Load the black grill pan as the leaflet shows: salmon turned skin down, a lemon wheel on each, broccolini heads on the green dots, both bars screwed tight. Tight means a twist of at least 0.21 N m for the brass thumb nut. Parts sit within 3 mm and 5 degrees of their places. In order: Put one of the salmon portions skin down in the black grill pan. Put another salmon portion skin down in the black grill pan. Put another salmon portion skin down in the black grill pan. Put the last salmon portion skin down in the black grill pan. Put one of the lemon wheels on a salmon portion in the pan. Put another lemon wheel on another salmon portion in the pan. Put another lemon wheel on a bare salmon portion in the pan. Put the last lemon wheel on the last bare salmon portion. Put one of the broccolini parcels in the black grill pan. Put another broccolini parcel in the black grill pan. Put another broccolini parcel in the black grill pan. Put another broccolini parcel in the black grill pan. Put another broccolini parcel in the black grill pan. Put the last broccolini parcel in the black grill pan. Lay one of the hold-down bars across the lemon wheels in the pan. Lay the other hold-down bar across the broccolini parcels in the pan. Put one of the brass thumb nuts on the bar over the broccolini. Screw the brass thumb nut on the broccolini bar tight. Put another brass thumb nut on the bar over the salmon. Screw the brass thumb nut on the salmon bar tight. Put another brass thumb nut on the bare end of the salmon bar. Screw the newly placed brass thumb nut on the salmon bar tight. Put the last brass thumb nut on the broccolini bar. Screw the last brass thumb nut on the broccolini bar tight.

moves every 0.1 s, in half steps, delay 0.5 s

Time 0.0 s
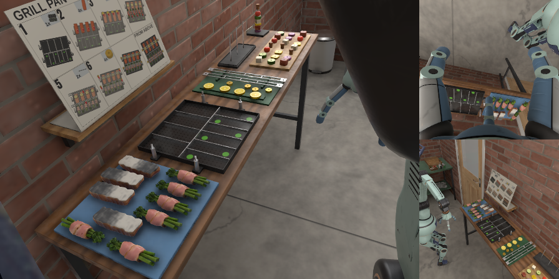C538 R575611397500600500432500427142t500418647i571541647m429541647e552517319

hold
R500506500
R501516498e500518500
R501530498e498536499
R502542497e498548499
R501550498500500500500e499548502
R499548502e499544502
R498542503e499542502
R499540502e497540500
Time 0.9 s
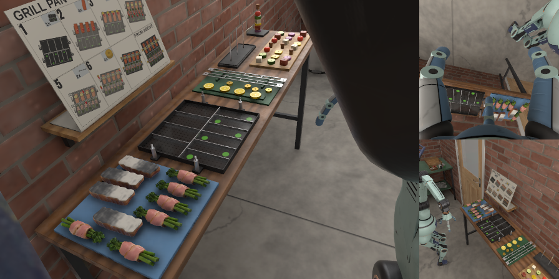C538 R575615397500600500432500427142t500418647i571541647m429541647e552520319

R500542500e497540500
R500538500e497540500
R500538500e497540500
R500542500e497540500
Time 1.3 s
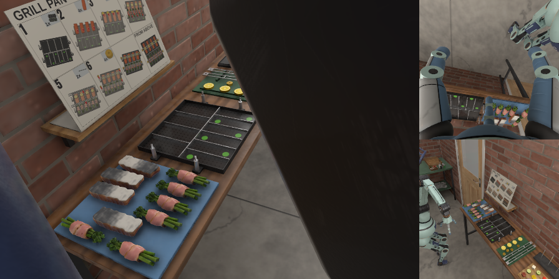C538 R575625397501600500432500427142t500418647i571541647m429541647e552530319

R499542502e496540502
R499536502e496540499
R500524500e493538495
hold
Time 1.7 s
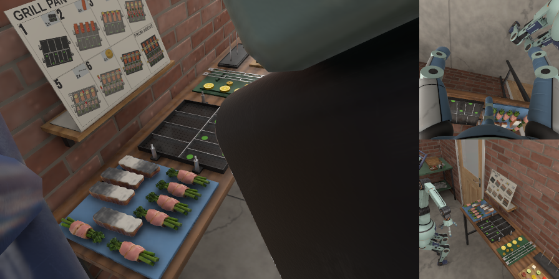C538 R575634397500600500432500427142t500418647i571541647m429541647e551539320

R500502500
hold
hold
hold
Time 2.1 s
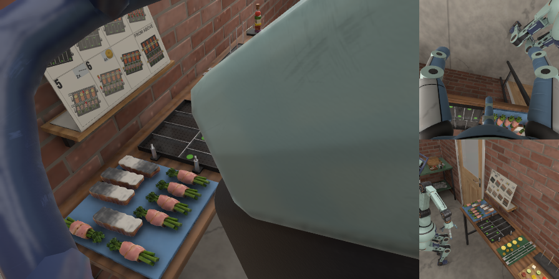C538 R575642397500600500432500427142t500418647i571541647m429541647e550548320

Rt500504500i497498499m503498499
Rt500506501i491495502m504498500
Rt500520505i482490505m505497500
Rt500521505i481489504m507496501
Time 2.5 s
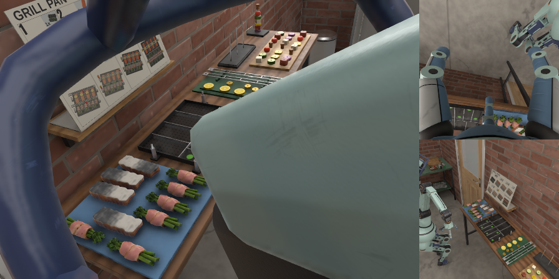C538 R575642397500600500432500427142t500418647i571541647m429541647e550548319

Rt500518503i485491502m507496500
Rt500511501i490494500m507496500
Rt500508499i492495498m507496499
Rt500508498i493496498
Rt500508498i493496498
Rt500511496i493496497
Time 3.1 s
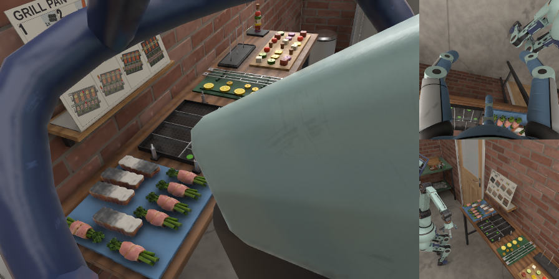C538 R575642397500600500432500427113t500439652i552530651m437536647e550548319

Rt500510497
hold
Rt500503499
B500499501
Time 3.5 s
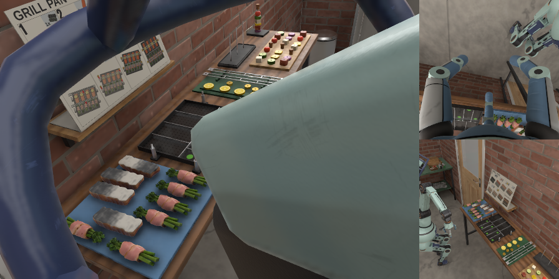C538 R575642397500600500432500427091t500451650i542524649m445532646e550548320

B501496502
B502494503
B503491504
B503489506
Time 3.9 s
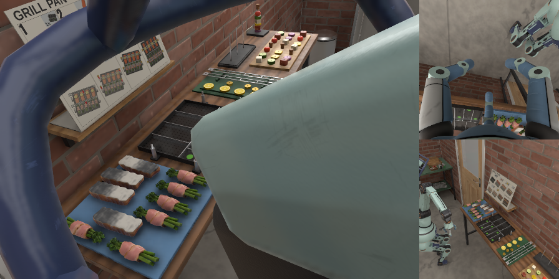C538 R575642397500600500432500427079t500462647i536520646m445531646e550548320

B504486507
B505484508
B506481509
B506479510
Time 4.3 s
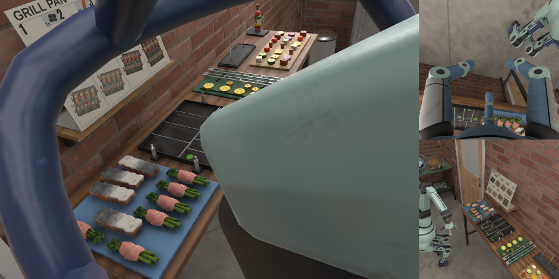C538 R575642399500600500433500426078t500463647i536520646m445531646e551548322

B507477512
R500500500 B507475513
B508473514
B509471514
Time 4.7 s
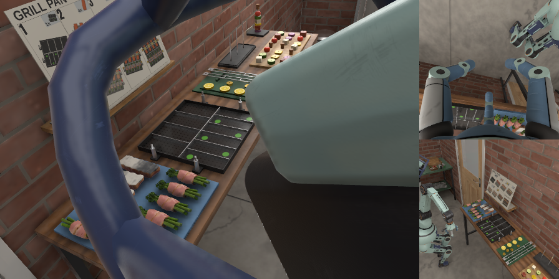C538 R576642405500600500434500425078t500463647i536520646m445531646e554548328

B510469515
B510468516
B510466517
B510465518
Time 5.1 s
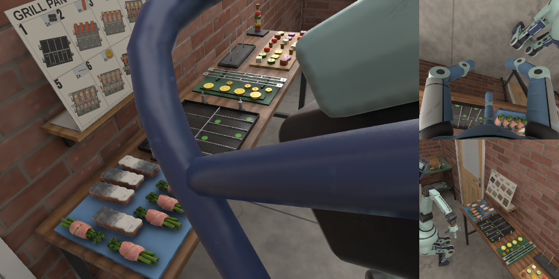C538 R576642416501600500437500422078t500463647i536520646m445531646e557548338

B511465518
B512463519
B512462519
B512461520
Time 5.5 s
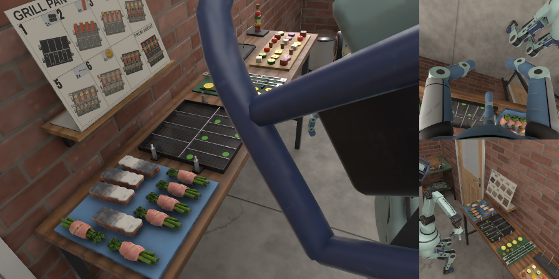C538 R576642430501600500441500419078t500463647i536520646m445531646e561548352

B512461520
B512460520
B512460520
B512460520
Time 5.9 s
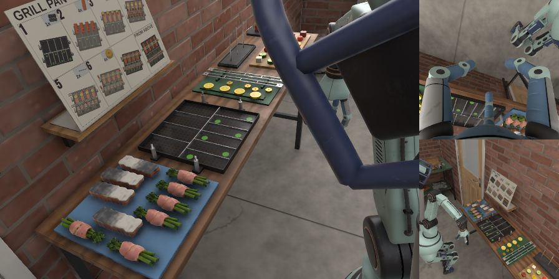C538 R576642446501600500445500416078t500463647i536520646m445531646e565548367

B512461520
B512460520
B512461520
B512461520
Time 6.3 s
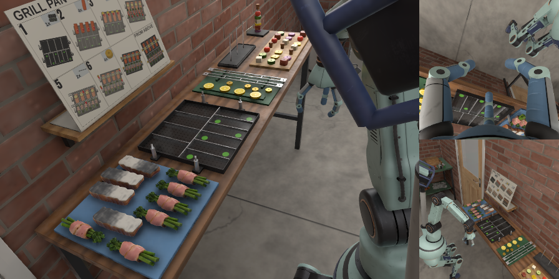C538 R574642463501600500451500413078t500463647i536520646m445531646e568548385

B512462519
B512463518
B511464518
B510465518
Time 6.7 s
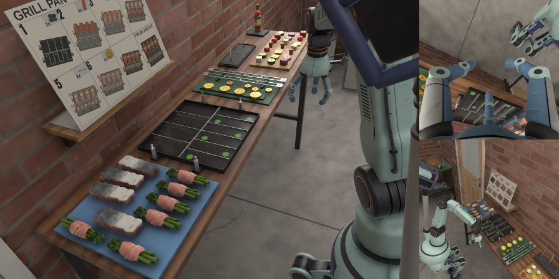C538 R572642481501600500456500410078t500463647i536520646m445531646e571548402

B510467517
B510469516
B509471515
B508472514
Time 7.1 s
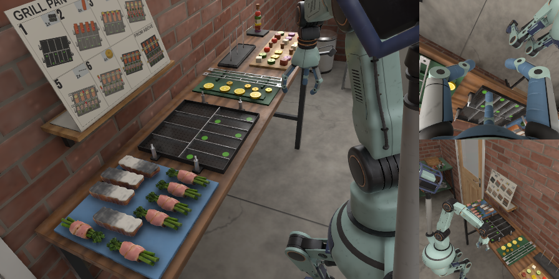C538 R569642495501600500460500408078t500463647i536520646m445531646e571548414

B508474513
B507475512
B507477511
B506480510
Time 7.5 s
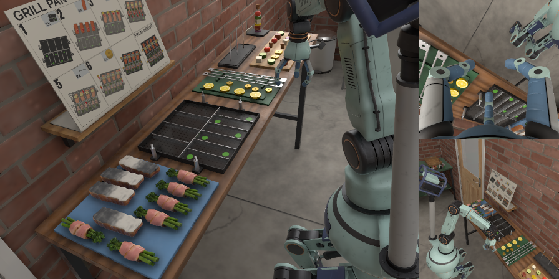C538 R565642510501600500465500406078t500463647i536520646m445531646e572548428

B505483509
B504485508
B504487506
B503490505
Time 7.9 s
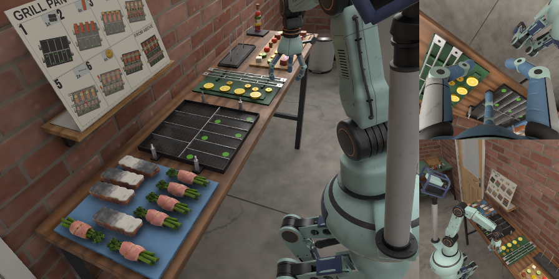C538 R561642522501600500469500405078t500463647i536520646m445531646e571548442

B502492504
B501495503
hold
hold
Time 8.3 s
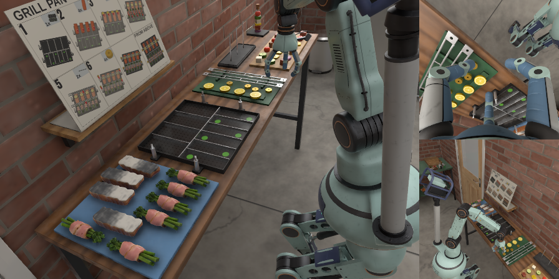C538 R558642529501600500472500404078t500463647i536520646m445531646e571548449

R498500496
R492500493501502502500
R481502485501504502500
R464502467502506504500
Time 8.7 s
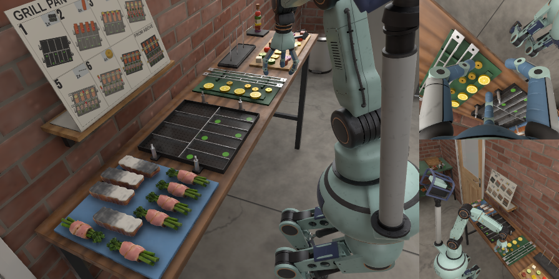C538 R557642532501600500473500404078t500463647i536520646m445531646e571548452

R446504449503510505500
R427504435504514507500
R414506423503516510500
R409506417504516512500
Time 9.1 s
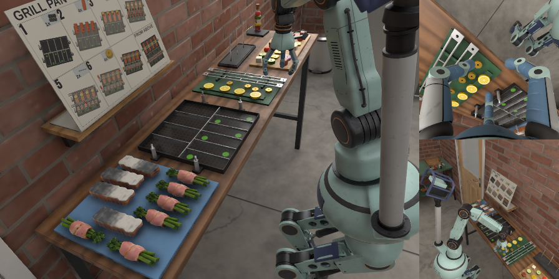C538 R556642531500600500472500404078t500463647i536520646m445531646e571548451

R406506416502518512500
R407506418502518512500
R404506417502518512500
R405506415500516513500
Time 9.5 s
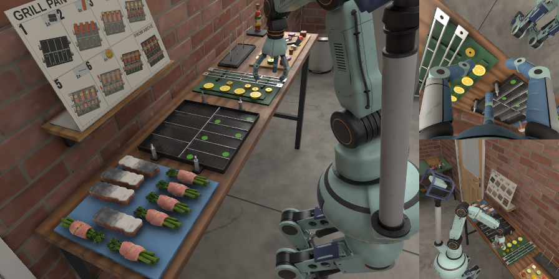C538 R543643519496600503464502407078t500463647i536520646m445531646e572546440

R406506416500516513500
R407506418501518515500
R407506414502518517500
R408504413502518517500
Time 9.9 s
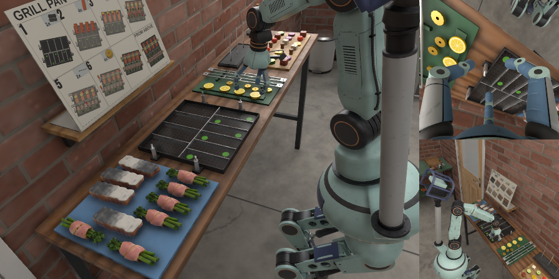C538 R522645501489599507452501412078t500463647i536520646m445531646e575544432

R410504412503516519500
R408504413501516520500
R409504414501516520500
R407506414502516517500
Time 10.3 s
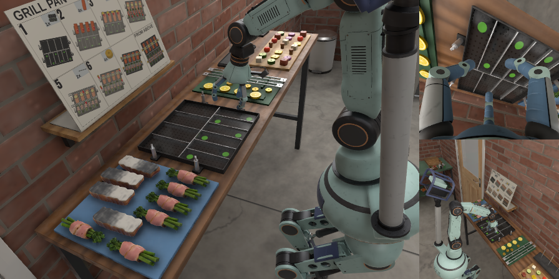C538 R502646483481597511441498419078t500463647i536520646m445531646e577544432

R407506414500516518500
R408506415500516518500
R409504414501516520500
R408506415501516520500
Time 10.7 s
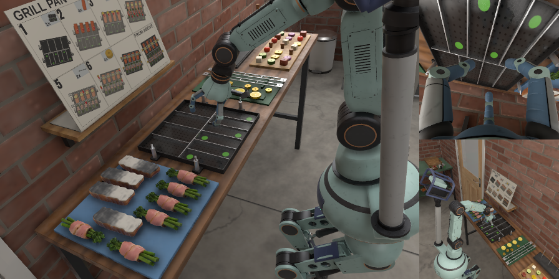C538 R482647464471594517432492427078t500463647i536520646m445532646e573545434

R410508419500514518500
R421510431499512516500
R433512447499510514500
R453510466498506510500
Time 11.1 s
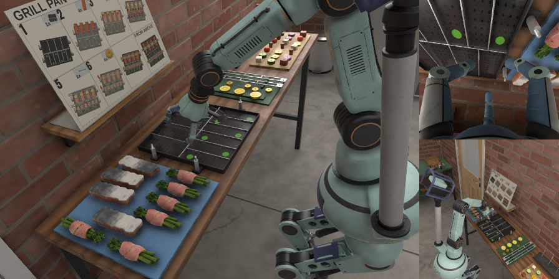C538 R464648448463590522426485435078t500463647i536520646m445532646e563548434

R472508481501504506500
R486504491
hold
hold
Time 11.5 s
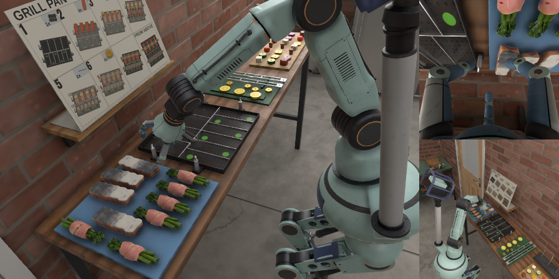C538 R444649429454585527421475444078t500463647i536520646m445532646e546555428

hold
R498508501
R496518500500498500500
R494534501
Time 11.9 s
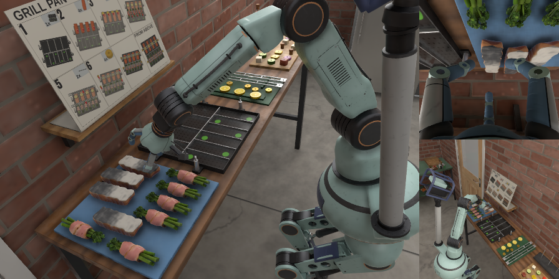C538 R439651425452583528420473446078t500463647i536520646m445532646e543557426

R492544502
R490542503
R491536505
R494528506
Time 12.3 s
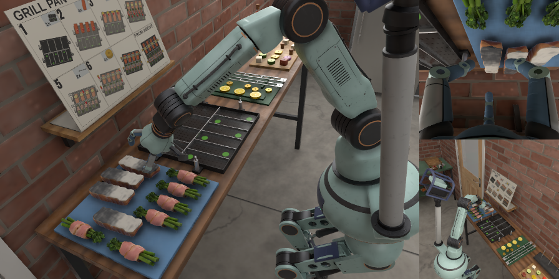C538 R438652425452583528421473446078t500463647i536520646m445532646e543557426

R496520505
R498510501
hold
hold
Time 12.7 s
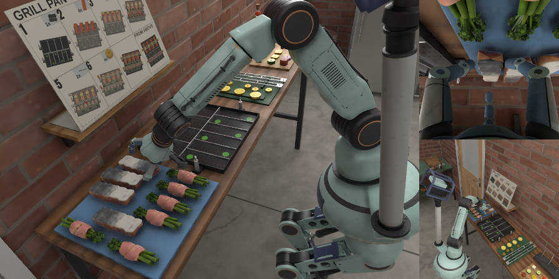C538 R437660426452583528421473445078t500463647i536520646m445532646e538560426

R500500500
Rt500505500i491495500
Ri491495503
Ri491495502
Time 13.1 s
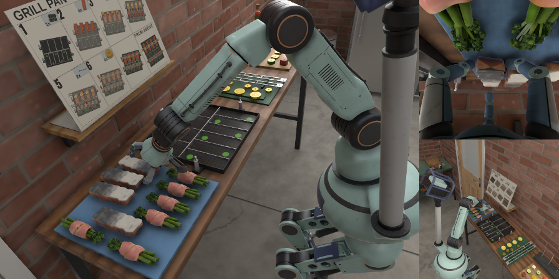C538 R436664426452583528421473445078t500463647i535520646m445532646e536562425

Ri491495502
Rt500502500i490494501
Rt500504499i489493500
Rt500506499i489491498
Rt500507498
Rt500509497
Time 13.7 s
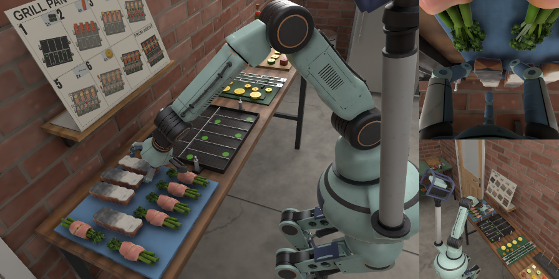C538 R436664426452583528421473445070t500467647i528517649m445532646e536562425

Rt500511496
hold
hold
R500488500
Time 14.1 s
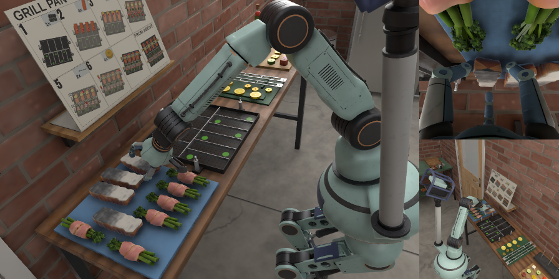C538 R436664426452583528421473445068t500466647i524516651m445532646e536562425

R500476500
R502458499498500501500
R502442499
R502432499
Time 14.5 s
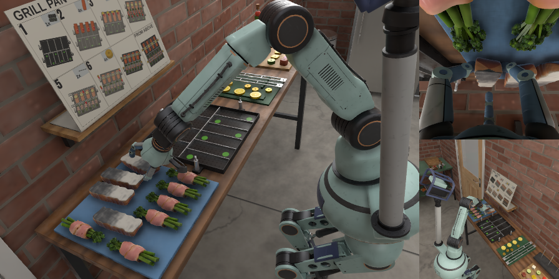C538 R436664426452583528421473445067t500468646i523518651m445532646e536562425

R502432499
R504434498
R504432498
R505434497499500498500
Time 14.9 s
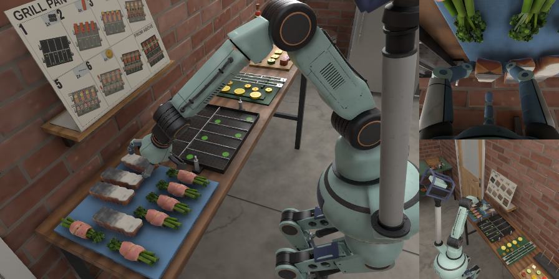C538 R436659426452583527421472445067t500468646i523518652m445532646e538560426

R507436496
R510442502
R517450511499500498500
R528460532497500495500
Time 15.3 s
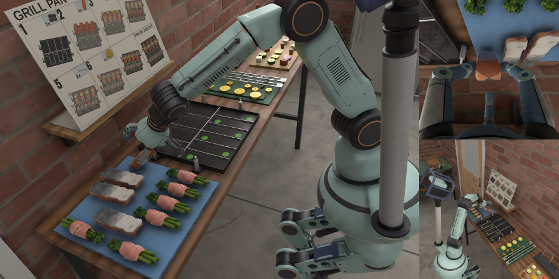C538 R436643426451583527421472445067t500468646i523518652m445532646e545556427

R541474555495498491500
R552486577493498488500
R558494587494498485500
R560500593494500485500
